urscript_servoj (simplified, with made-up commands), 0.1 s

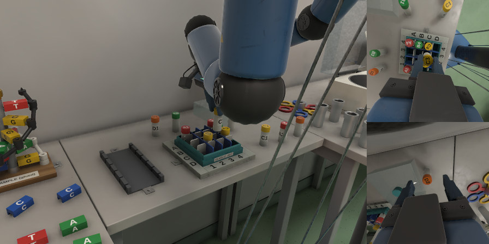R joints 7 28 57 0 -85 -6, 591 -275 89, 0 0 -100, -1 -100 0, 75. L joints -23 -9 113 18 -96 -64, 354 23 149, 0 -33 -94, -100 1 0, 25. Torso joints 819. Base. Camera -217 525 452, 75 -51 -42, -55 -84 3
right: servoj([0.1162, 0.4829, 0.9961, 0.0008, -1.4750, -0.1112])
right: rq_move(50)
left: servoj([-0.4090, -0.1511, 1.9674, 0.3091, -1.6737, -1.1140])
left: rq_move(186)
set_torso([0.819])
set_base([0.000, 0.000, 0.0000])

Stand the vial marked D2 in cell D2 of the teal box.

right: servoj([0.1101, 0.4852, 0.9461, 0.0007, -1.4280, -0.1054])
right: rq_move(159)
left: servoj([-0.4078, -0.1562, 1.9061, 0.3078, -1.6112, -1.1348])
left: rq_move(255)
set_base([0.000, 0.000, 0.0001])
